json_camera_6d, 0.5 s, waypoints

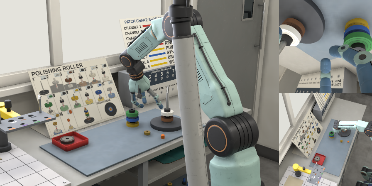R 22 44 1679, 22 76 61, -86 -14 48, 58, tips 0 -80 147, 13 8 147, -13 8 147. Base. Camera 1457, 0 -96 -29
{"arm": {"position": [0.022, 0.044, 1.679], "rotation": [-0.453, 0.636, -0.624, -0.864, -0.143, 0.482], "gripper": 0.058, "thumb": [0.000, -0.080, 0.147], "index": [0.013, 0.008, 0.147], "middle": [-0.013, 0.008, 0.147]}, "base": [0.000, 0.000, 0.000]}

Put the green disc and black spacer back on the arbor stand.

{"arm": {"position": [-0.084, 0.046, 1.685], "rotation": [-0.453, 0.635, -0.625, -0.865, -0.144, 0.481], "gripper": 0.058, "thumb": [0.000, -0.081, 0.146], "index": [0.013, 0.008, 0.146], "middle": [-0.013, 0.008, 0.147]}, "base": [0.000, 0.000, 0.000]}
